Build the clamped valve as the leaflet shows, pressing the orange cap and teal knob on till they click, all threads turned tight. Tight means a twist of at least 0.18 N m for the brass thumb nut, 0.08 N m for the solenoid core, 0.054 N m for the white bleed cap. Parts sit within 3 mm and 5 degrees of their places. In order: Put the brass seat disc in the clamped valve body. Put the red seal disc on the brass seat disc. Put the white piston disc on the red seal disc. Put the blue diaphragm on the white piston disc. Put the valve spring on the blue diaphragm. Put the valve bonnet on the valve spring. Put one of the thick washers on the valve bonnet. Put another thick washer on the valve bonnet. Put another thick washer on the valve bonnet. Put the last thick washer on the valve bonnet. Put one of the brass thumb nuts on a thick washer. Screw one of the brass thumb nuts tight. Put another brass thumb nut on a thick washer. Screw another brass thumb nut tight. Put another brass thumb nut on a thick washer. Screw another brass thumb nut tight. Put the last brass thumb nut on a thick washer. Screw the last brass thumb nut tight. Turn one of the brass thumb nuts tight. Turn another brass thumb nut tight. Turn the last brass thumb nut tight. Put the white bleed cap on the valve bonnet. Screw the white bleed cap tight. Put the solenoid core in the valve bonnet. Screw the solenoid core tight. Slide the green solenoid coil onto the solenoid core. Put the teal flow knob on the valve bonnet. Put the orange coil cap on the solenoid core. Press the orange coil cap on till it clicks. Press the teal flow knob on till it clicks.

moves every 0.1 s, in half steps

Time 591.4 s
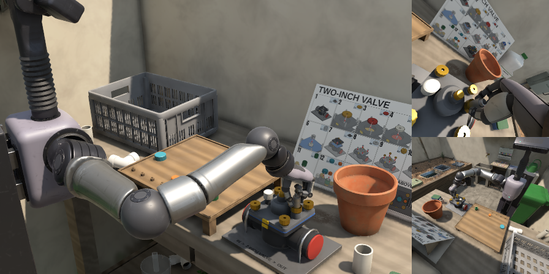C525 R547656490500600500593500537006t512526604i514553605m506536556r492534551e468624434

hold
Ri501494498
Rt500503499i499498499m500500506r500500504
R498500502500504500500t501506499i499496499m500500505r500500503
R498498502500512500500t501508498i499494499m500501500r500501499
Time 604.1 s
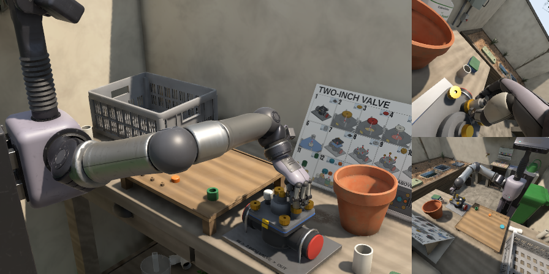C525 R547657490499600500568500427008t512524604i513554605m505536556r492534551e480603452

R496498504500358498500t500502500
R498498504498358498500
R498498504498358498500
R498498502498364498500t500503500i499502500m500500506r500500504
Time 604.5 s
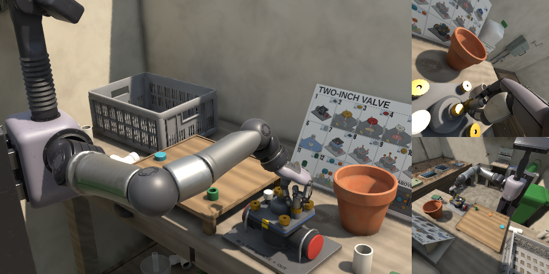C525 R547657490499600500600501493007t512525604i513554605m505536556r492534551e471617437

R498496502500402496500t500504500
R500496500500452496500t501500500i499500500
R500500502500518498500t501505498i501493498m500501502
R502500502500572500500t501511496i502486496m500501498r500500498
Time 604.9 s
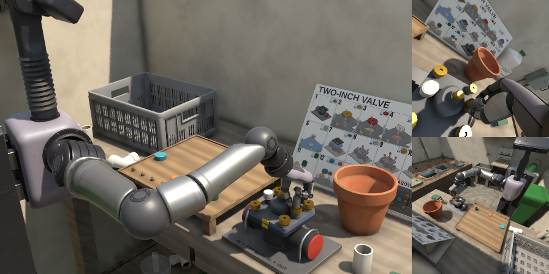C525 R547657490500600500595500530006t513527604i513555605m505536561r492534555e468624434

R500500504500612502500t501515495i502484495m500500497e530438534
R500500504500630500500t502515495i502486496
R500500502498638498500t502510497i502492498m500500497r500500498
R500500502498642498500t502511497i502490497r500500498
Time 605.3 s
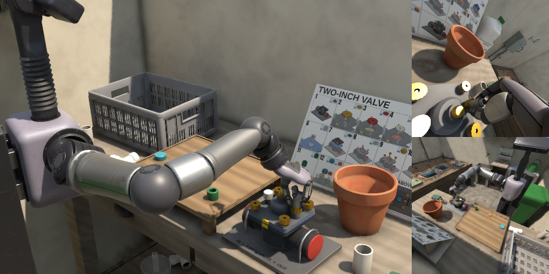C525 R547657490499600500595501469004t512528604i513553605m505536558r492534553e474613441

R500500502498644498500t503513496i502488496m500500497r500500498
R502500502500644498500t502508498i500493498r500500498
R502500502500642498500t502507498i500495499m500500498r500500498
R500500502498636498500t501506498i500496499
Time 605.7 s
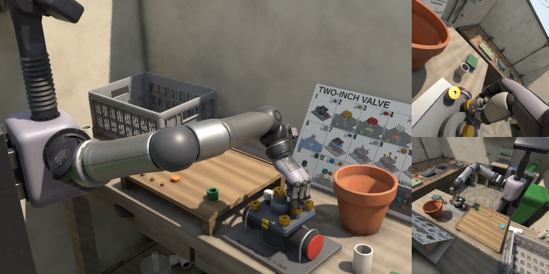C525 R547657490499600500547501412005t512526604i513552605m505536555r492534550e482602458

R500500502498602498500t501503500i500499500m500501500r500500501
R500500502498556498500t502500500i501501500m500500501
R498498502500484498500
R496498500500424500500e476506434
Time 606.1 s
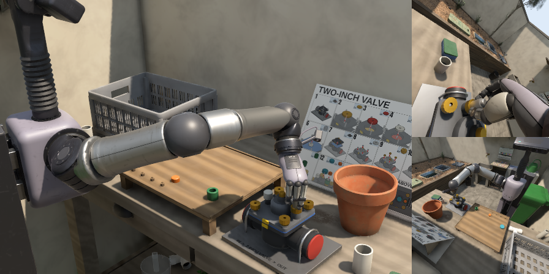C525 R548657490500600499509499400007t512525604i514554605m505537555r492534551e486601468

R496496500500382500500
R496496502500364500500
R496496502500358500500i500499500
R496498504500358498500
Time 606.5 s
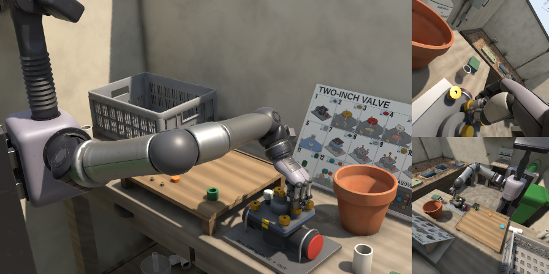C525 R548657490500600500568500426008t513524604i514553605m505536555r492534551e480604452

R496498504500356498500t499502499
R496498504500356498500t499503499
R496498502498358498500
R498498502498364496500
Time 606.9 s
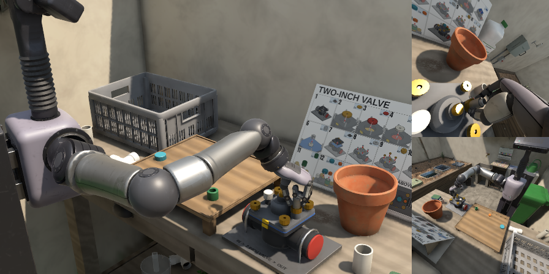C525 R547657490499600500600501494007t513526604i514554605m505536555r492534551e471617437

R500496502500400496500i499497499
R500496502500440496500
Rt499502500
Rt499502500i501496499
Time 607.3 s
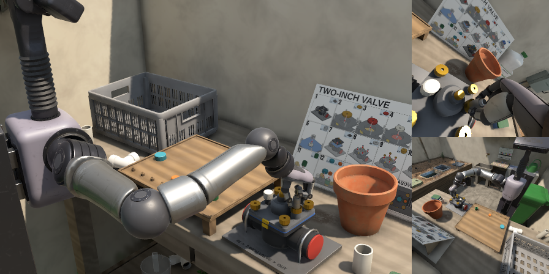C525 R547657490500600500593500536007t513526604i513554605m505536555r492534551e468624434

hold
hold
R498498500500502500500i499500500m500500507r500500505
R498498500500512500500t500506498i500497499m500500506r500500503
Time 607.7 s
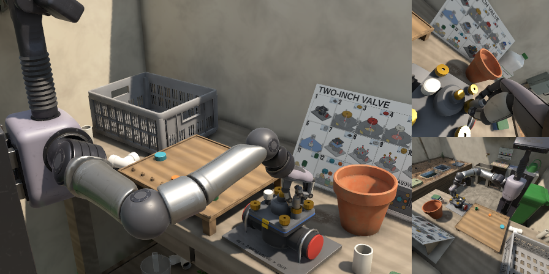C525 R547657490500600500593500537006t513526604i513554605m505536559r492534553e468624434

R498500502500544500500t500508498i500495499m500501501r500501500
R498500502500582502500i501493498m500500497r500500498
R500500502500614500500t501508498i501492498r500500498
R500500502500632500500t502506498i501493498m500500497r500500498
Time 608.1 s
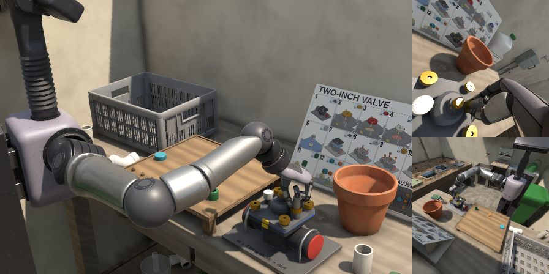C525 R547657490499600500600501496005t511527604i513553605m506536557r492534552e470619436

R500498502500640498500t503505499i500494499r500500498e552408575
R500498502500642498500m500500498r500500498
R500498502500642498500m500500498r500500498
R502498504498642498500t504508498i501493498r500500498
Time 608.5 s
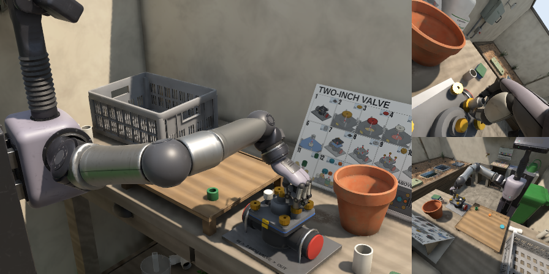C525 R547657490499600500571501429005t510527604i513552605m506536555r492534549e478606448

R502498506498644498500t505510497i501493497r500501498
R502498506498636498500t505508498i501495498m500501499
R504498508500604498500t503502500i500499500m500501500r500500501
Rt503498501i500502501m500500501
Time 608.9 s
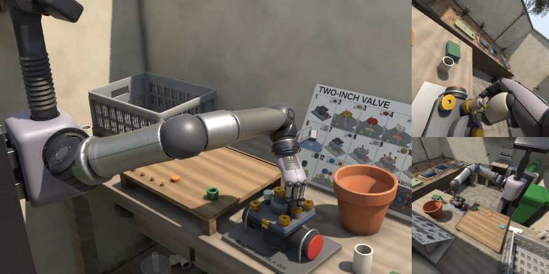C525 R547657490500600499511499401005t507527604i513552605m506537554r492535549e486601466

R502498506502516500500t503497501i500503501m500499501
R500500502500482500500t502498500i500501500
R496498502500462500500
R496498502500454500500
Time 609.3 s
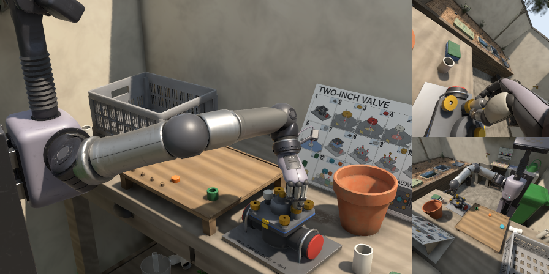C525 R548657490500600500518499402008t510524604i513554605m506536555r492535549e486601467

R496498502500452500500
R498498502500446500500
R498498500500422500500
R498498502500396500500e459532409
